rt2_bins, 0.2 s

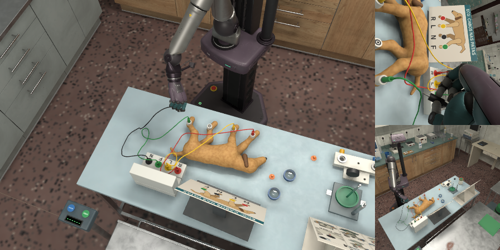R 502 52 196, 42 -14 -90, 32 95 1, 2, tips 17 34 106, 19 56 108, 7 46 62, -10 43 56, -22 42 51. Camera 1026 688 1547, -32 -35 -88, -64 77 -7

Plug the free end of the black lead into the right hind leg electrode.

0 123 142 128 122 110 119 255 128 128 128 127 128 129 128 128 128 128 128 128 128 128 128
